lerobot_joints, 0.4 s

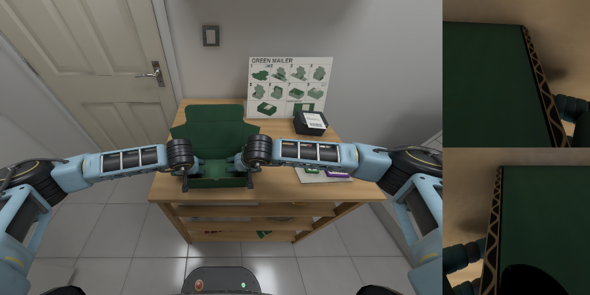R joints 80 39 -94 115 -124 74 168, 479 -78 9, 40 10 -91, -7 99 8, 20, tips 19 -19 108, 19 18 107, -19 10 106, -19 -18 107. L joints 71 41 -86 117 -131 89 171, 470 128 6, 40 10 -91, -9 99 7, 4, tips 19 9 108, 19 -12 106, -19 -13 108, -19 8 107. Torso joints 663. Base. Head 0 47. Camera 128 0 503, 68 0 -73, 0 -100 0
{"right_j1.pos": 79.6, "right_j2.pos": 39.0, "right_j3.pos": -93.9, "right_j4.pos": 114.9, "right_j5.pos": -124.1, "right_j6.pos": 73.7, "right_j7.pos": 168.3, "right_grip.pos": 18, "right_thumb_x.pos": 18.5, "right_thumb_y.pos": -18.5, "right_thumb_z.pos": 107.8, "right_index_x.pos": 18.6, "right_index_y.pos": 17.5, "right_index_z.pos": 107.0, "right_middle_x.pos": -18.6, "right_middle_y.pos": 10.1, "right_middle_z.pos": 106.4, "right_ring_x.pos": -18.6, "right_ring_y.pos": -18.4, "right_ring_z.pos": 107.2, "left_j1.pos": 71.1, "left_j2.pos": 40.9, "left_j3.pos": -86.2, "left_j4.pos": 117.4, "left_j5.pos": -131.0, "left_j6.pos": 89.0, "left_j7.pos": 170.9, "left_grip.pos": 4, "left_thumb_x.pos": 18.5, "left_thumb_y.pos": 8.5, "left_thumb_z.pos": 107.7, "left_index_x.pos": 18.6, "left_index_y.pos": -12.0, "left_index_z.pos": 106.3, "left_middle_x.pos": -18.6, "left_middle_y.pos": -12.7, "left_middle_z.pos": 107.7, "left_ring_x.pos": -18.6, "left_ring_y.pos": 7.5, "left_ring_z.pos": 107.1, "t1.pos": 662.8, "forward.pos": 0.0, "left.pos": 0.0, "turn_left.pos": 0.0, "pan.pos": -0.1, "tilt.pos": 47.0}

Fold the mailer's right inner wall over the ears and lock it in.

{"right_j1.pos": 78.6, "right_j2.pos": 38.2, "right_j3.pos": -95.5, "right_j4.pos": 114.5, "right_j5.pos": -128.0, "right_j6.pos": 73.9, "right_j7.pos": 170.4, "right_grip.pos": 14, "right_thumb_x.pos": 18.5, "right_thumb_y.pos": -16.1, "right_thumb_z.pos": 107.8, "right_index_x.pos": 18.6, "right_index_y.pos": 15.5, "right_index_z.pos": 107.0, "right_middle_x.pos": -18.6, "right_middle_y.pos": 7.9, "right_middle_z.pos": 106.4, "right_ring_x.pos": -18.6, "right_ring_y.pos": -16.4, "right_ring_z.pos": 107.2, "left_j1.pos": 70.8, "left_j2.pos": 40.9, "left_j3.pos": -86.8, "left_j4.pos": 117.7, "left_j5.pos": -132.5, "left_j6.pos": 88.8, "left_j7.pos": 171.6, "left_grip.pos": 0, "left_thumb_x.pos": 18.5, "left_thumb_y.pos": 3.2, "left_thumb_z.pos": 103.9, "left_index_x.pos": 18.6, "left_index_y.pos": -7.7, "left_index_z.pos": 103.9, "left_middle_x.pos": -18.6, "left_middle_y.pos": -4.1, "left_middle_z.pos": 102.3, "left_ring_x.pos": -18.6, "left_ring_y.pos": -1.4, "left_ring_z.pos": 98.3, "t1.pos": 661.2, "forward.pos": 0.0, "left.pos": 0.0, "turn_left.pos": 0.0, "pan.pos": 0.0, "tilt.pos": 47.0}
